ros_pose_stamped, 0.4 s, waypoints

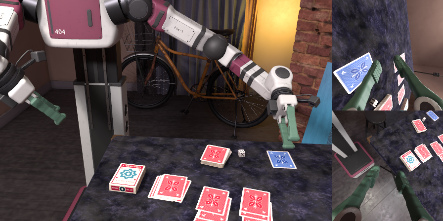R 470 66 174, -40 49 -77, 79 61 -2, 37. L 370 660 75, 84 3 -54, 54 2 84, 29. Camera 1128 398 481, -91 -9 -40, -9 100 0
right_pose: {position: {x: 0.4697, y: 0.0658, z: 0.1741}, orientation: {x: -0.417, y: -0.844, z: -0.141, w: 0.307}}
right_gripper: {position: 0.0371}
left_pose: {position: {x: 0.3697, y: 0.6598, z: 0.0748}, orientation: {x: 0.610, y: 0.631, z: 0.344, w: 0.334}}
left_gripper: {position: 0.0291}

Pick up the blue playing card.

right_pose: {position: {x: 0.4432, y: 0.0658, z: 0.1325}, orientation: {x: -0.571, y: -0.669, z: -0.131, w: 0.457}}
right_gripper: {position: 0.0261}
left_pose: {position: {x: 0.3695, y: 0.6593, z: 0.0747}, orientation: {x: 0.610, y: 0.631, z: 0.344, w: 0.334}}
left_gripper: {position: 0.0001}
